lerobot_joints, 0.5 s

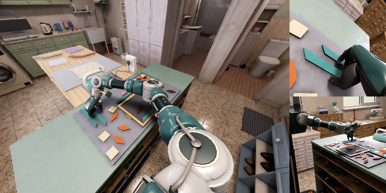R joints 69 39 -72 67 108 -74 -71, 602 -139 40, -1 -1 -100, -2 100 -1, 24, tips 15 20 124, 15 74 125, 6 44 74, -10 40 65, -21 39 60. Torso joints 729. Base. Head -48 44. Camera 109 -65 574, 48 -54 -70, -75 -66 0
{"j1.pos": 69.4, "j2.pos": 38.7, "j3.pos": -72.5, "j4.pos": 66.9, "j5.pos": 107.9, "j6.pos": -73.6, "j7.pos": -70.6, "grip.pos": 25, "thumb_x.pos": 14.8, "thumb_y.pos": 20.1, "thumb_z.pos": 124.1, "index_x.pos": 15.1, "index_y.pos": 74.1, "index_z.pos": 125.3, "middle_x.pos": 6.1, "middle_y.pos": 43.7, "middle_z.pos": 73.9, "ring_x.pos": -9.7, "ring_y.pos": 39.8, "ring_z.pos": 65.4, "little_x.pos": -21.5, "little_y.pos": 38.9, "little_z.pos": 59.6, "t1.pos": 728.9, "forward.pos": 0.0, "left.pos": 0.0, "turn_left.pos": 0.0, "pan.pos": -48.3, "tilt.pos": 43.9}

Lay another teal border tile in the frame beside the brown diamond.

{"j1.pos": 69.1, "j2.pos": 38.8, "j3.pos": -72.4, "j4.pos": 67.1, "j5.pos": 107.9, "j6.pos": -73.3, "j7.pos": -70.7, "grip.pos": 21, "thumb_x.pos": 15.3, "thumb_y.pos": 23.1, "thumb_z.pos": 123.6, "index_x.pos": 15.6, "index_y.pos": 71.1, "index_z.pos": 124.8, "middle_x.pos": 6.1, "middle_y.pos": 43.8, "middle_z.pos": 74.1, "ring_x.pos": -9.7, "ring_y.pos": 39.9, "ring_z.pos": 66.3, "little_x.pos": -21.0, "little_y.pos": 38.9, "little_z.pos": 59.1, "t1.pos": 728.9, "forward.pos": 0.0, "left.pos": -0.2, "turn_left.pos": 0.0, "pan.pos": -48.3, "tilt.pos": 44.0}
